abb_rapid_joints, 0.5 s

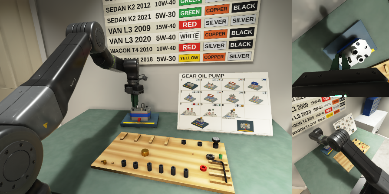R joints -4 69 35 0 77 33, 785 -8 95, 0 0 -100, -47 -88 0, 8. Torso joints 529. Base. Camera -94 -308 410, 93 25 -28, 24 -97 -5
MoveAbsJ [-4.4,68.7,34.7,0.1,76.6,32.6], vmax, fine, tool0;
g_MoveTo 8.3;
Set_torso [529.2];
Set_base [0.0,0.0,0.0];

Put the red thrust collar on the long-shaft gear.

MoveAbsJ [-4.4,69.3,34.9,0.0,75.6,79.5], vmax, fine, tool0;
g_MoveTo 0.0;
